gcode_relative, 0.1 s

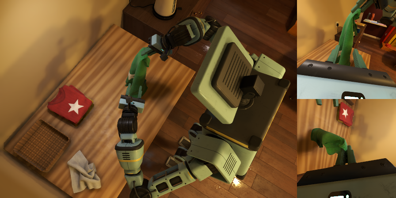R 542 19 457, 56 35 -75, 63 40 66, 8. L 497 156 374, 42 -87 -24, -91 -41 -9, 42. Base. Camera 265 567 1412, 13 -36 -92, -82 -56 10

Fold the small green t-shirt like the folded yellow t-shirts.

T1 G91 G1 X3.6 Y-4.4 Z0.5 A0.1 B0.1 C-1.9 S8.4
T2 G91 G1 X-1.3 Y-9.0 Z0.0 A-2.1 B0.1 C0.4 S47.4
